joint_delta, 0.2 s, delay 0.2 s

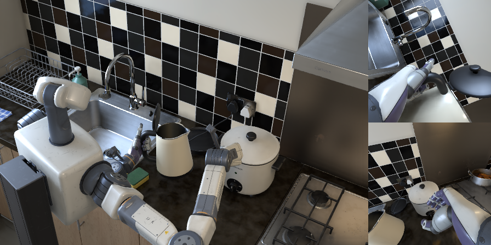R joints 52 95 -37 124 -88 46 -110, 493 -313 353, 23 67 -70, 94 -33 0, 40, tips 15 19 124, 21 74 125, 4 75 125, -12 75 122, -28 77 109. L joints 17 23 -65 117 106 77 4, 497 46 201, 83 -47 29, -51 -86 5, 0, tips 65 -95 80, 22 -35 67, 5 -35 57, -12 -34 55, -29 -44 67. Torso joints 804. Base. Camera -501 -1101 1479, 56 55 -62, 71 -70 2

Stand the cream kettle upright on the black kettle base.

R501498503505494505507501t500500500i500500500m500500500r500500500l500500500 L498502501502495500512500t499500500i500499495m500497498r500499498l500500498 B503486475
